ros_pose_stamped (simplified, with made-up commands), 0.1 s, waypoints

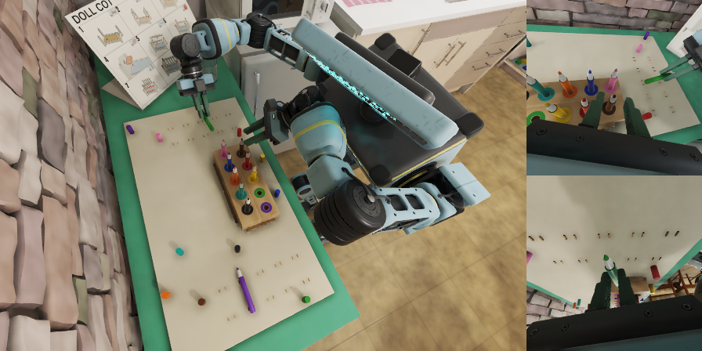R 538 -324 76, -1 58 -81, -98 -17 -10, 13. L 452 -130 148, 72 -26 -65, -34 -94 0, 33. Base. Camera 640 279 719, -27 -41 -87, -91 39 10
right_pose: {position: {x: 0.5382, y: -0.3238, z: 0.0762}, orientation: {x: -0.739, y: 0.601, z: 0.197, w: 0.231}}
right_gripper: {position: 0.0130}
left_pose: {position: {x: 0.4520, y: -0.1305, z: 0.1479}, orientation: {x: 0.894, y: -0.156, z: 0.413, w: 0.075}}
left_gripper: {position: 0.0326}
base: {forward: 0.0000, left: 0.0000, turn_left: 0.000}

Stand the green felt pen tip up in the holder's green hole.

right_pose: {position: {x: 0.5146, y: -0.3028, z: 0.0962}, orientation: {x: -0.819, y: 0.511, z: 0.137, w: 0.222}}
right_gripper: {position: 0.0000}
left_pose: {position: {x: 0.4508, y: -0.1082, z: 0.1779}, orientation: {x: 0.902, y: -0.191, z: 0.384, w: 0.057}}
base: {forward: 0.0001, left: -0.0001, turn_left: 0.001}
